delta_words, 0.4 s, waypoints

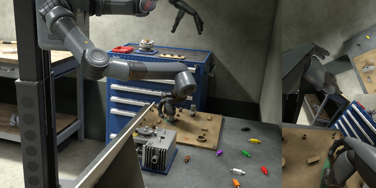R 133 523 1220, 0 100 0, -36 0 93, 18, tips 17 23 108, 26 70 109, 6 44 75, -13 40 67. L 212 160 1392, 0 100 0, -100 0 9, 96, tips 17 13 122, 29 -106 123, 6 -107 125, -18 -107 121. Base. Camera 522, 1 32 95, 100 -4 0

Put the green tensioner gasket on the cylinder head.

R down 1 tipaway 0 close 6t500505500i500495500m500500501r500500501 L right 0 B500500500
